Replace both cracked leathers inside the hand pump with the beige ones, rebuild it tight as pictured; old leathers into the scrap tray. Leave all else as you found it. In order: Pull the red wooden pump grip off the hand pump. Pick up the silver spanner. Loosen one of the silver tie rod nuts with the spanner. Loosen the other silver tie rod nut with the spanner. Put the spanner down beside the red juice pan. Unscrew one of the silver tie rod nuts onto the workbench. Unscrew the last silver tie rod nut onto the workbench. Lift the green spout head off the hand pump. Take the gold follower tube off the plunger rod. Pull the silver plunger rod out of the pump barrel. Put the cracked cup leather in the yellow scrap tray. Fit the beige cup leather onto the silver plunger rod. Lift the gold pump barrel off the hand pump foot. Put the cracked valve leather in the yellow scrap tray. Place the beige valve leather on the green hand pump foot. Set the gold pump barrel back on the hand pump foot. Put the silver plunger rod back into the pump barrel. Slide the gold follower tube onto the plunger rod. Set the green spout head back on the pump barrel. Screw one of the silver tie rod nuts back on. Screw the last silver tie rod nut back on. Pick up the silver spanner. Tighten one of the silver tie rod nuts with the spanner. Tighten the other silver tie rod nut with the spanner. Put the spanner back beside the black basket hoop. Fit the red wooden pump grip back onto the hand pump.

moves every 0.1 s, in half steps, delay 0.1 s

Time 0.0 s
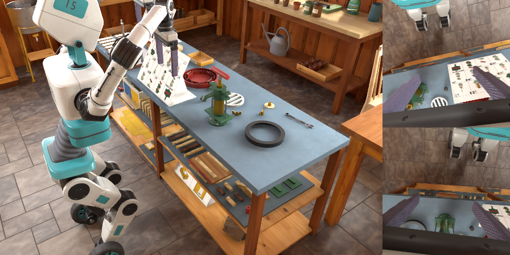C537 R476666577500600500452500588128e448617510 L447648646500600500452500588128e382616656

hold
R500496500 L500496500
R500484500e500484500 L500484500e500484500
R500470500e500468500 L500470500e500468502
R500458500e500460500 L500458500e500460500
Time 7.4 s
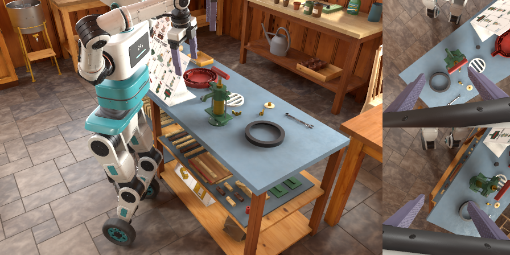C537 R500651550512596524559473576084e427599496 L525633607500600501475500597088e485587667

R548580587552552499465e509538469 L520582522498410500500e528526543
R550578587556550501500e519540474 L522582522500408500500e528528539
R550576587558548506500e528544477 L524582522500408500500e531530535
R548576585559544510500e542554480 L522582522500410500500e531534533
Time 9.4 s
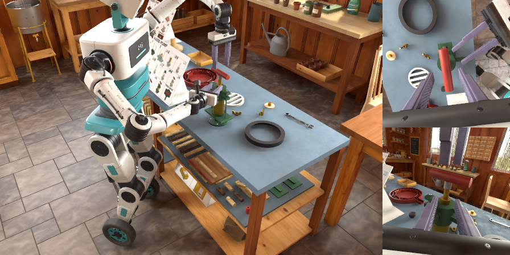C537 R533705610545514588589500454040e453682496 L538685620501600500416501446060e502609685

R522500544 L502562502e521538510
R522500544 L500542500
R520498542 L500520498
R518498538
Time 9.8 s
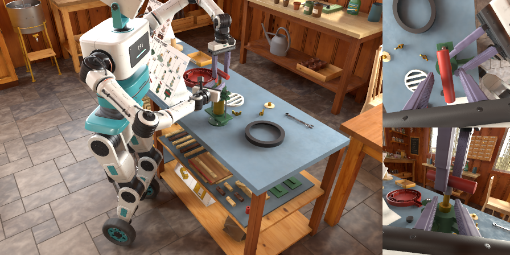C537 R537705619545514588589500455040e459683502 L538696620500600500416500446060e505614686

R512500523
hold
hold
R498500500500500500460 L498500500500500500460
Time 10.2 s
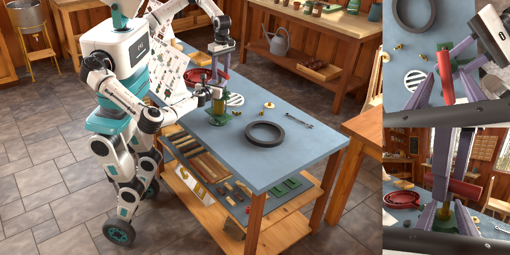C537 R539705624545514588589500455040e462683507 L538697620500600500416501446060e505614686

R500500500 L500500500500498500460
L500500500500498500460
L500500500
L500500500500502500460
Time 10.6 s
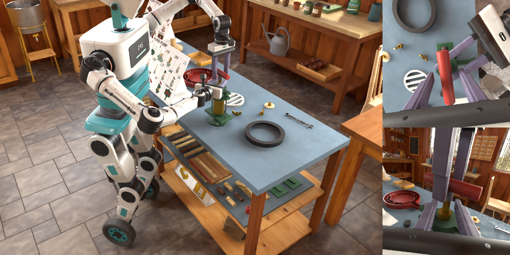C537 R539705624545514588589500455028e462683507 L538697620500600500416500445041e505614686

L500500500498500500470
hold
L500500500500500500500
hold
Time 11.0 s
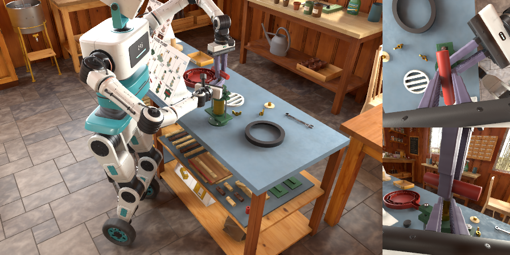C537 R539705624545514588589500455015e462683507 L538697620500600500416500445025e505614686

hold
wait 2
R500502500 L500492500
R500506500 L500486500
L500478500
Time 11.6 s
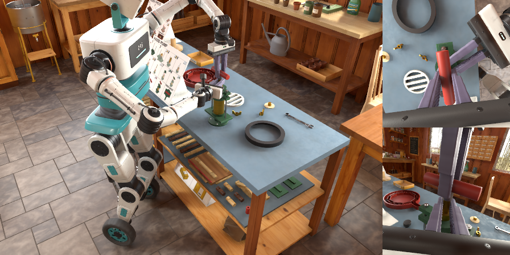C537 R539704624545514588589500455015e462683507 L538697620500600500416500445025e505614686

L500472498
L500482500
L502486500
L500490500
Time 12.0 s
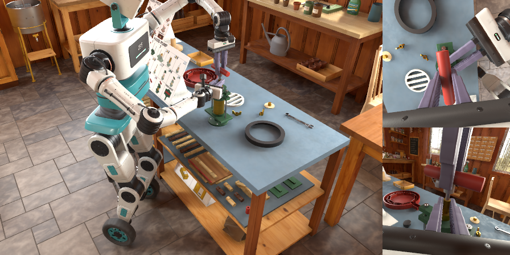C537 R539705624545513588589500455015e462683507 L538692620500600500416500446025e504613687

hold
hold
hold
hold
R500504500500500502525 L496470502
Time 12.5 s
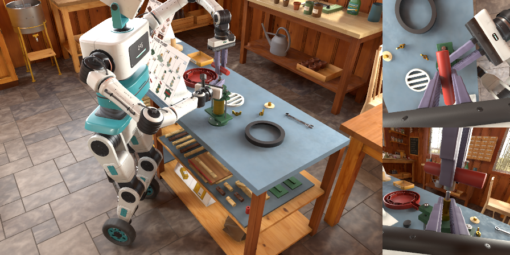C537 R539705624545513588589500455015e462683507 L538691620500600500416500446025e504613686

R497500494 L489446505500504500500
R482500462498500500500 L477470510500516500500
R465498428 L462514514500532502500
R455492403 L448552517500542500500
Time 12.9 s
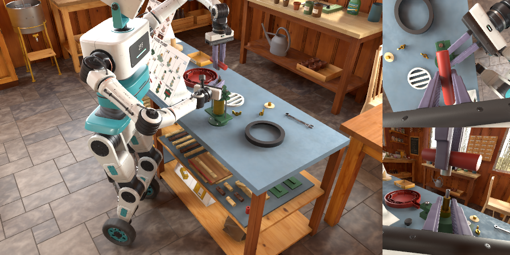C537 R536705616545514588589500454040e457682500 L533687623500600500410500457025e502612691

R457486403 L440580520500546500500e499526534
R459478402 L437596526500548502500e501530530
R458470393 L435596524500548502500
R455464387e413464439 L433594524500548500500
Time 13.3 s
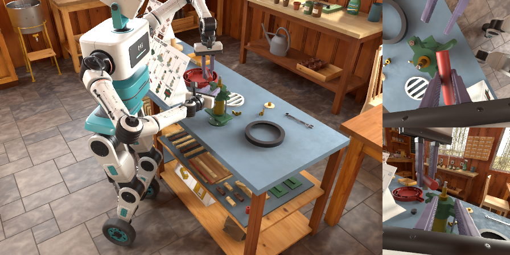C537 R528701597546514588589500454040e445679488 L521704627500600500401500488025e502617696

R455464385e409462447 L435594524500548500500e512548521
R457462383e408464457 L440592522500548500500e516558518
R455464383e409464465 L446588521500546502500e517566514
R455464383e412464473 L454582518500542500500e513564509
